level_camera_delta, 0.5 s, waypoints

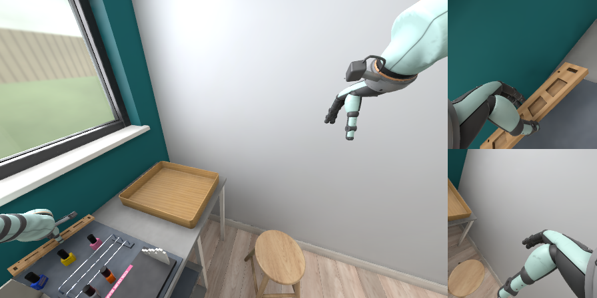R 273 138 335, 0 100 0, 16 0 99, 81, tips 13 -10 103, 18 89 104, 3 90 105. L -683 614 337, -1 100 0, 91 1 -42, 36, tips 15 -12 105, 17 -61 106, 3 -61 105. Base. Head 9 27. Camera 696, 0 51 86, 100 1 0

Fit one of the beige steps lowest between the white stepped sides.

R500500500500500500500 L501420500500500500485t500490499i500506500m500505498 B500500500
